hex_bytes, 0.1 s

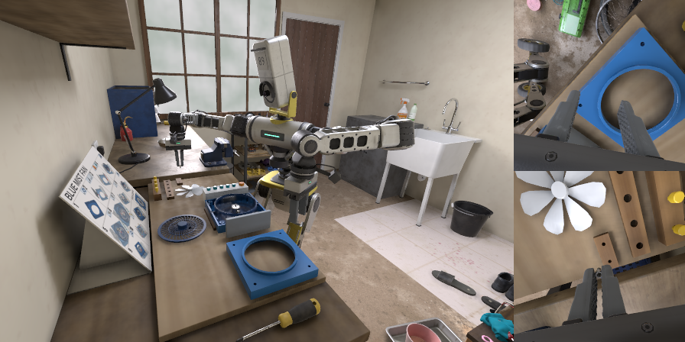R -351 395 1086, 0 100 0, -95 0 -30, 8. L 129 363 603, 0 100 0, -59 0 -81, 45. Base. Camera 514, 1 36 93, 100 -3 0

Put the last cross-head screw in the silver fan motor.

8FF7737F27F68017CEFFF800800800800800800963800800800
